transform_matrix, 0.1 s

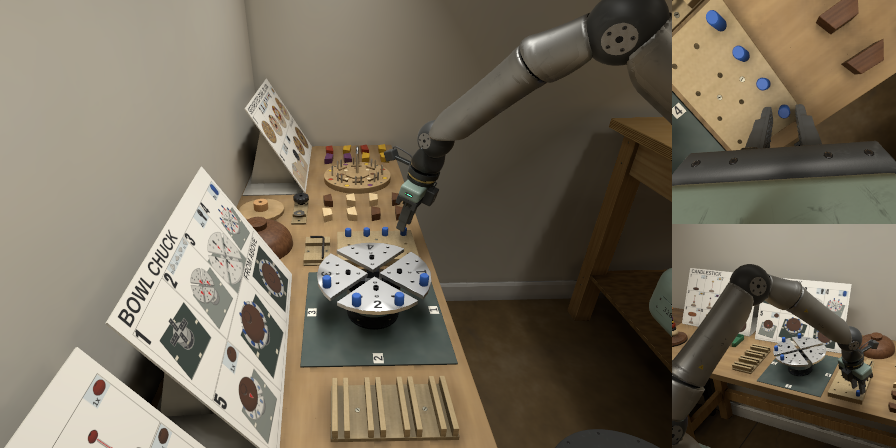R 559 -341 51, 22 -13 -97, -52 -85 0, 28. Base. Camera 715 541 556, 1 -87 -50, -100 0 -2
matrix: 0.826 -0.520 0.217 0.559 -0.503 -0.854 -0.133 -0.341 0.255 0.001 -0.967 0.051; gripper: 0.028
base: 0.000 0.000 0.000

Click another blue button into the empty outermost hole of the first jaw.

matrix: 0.826 -0.520 0.217 0.560 -0.502 -0.854 -0.133 -0.341 0.255 0.001 -0.967 0.042
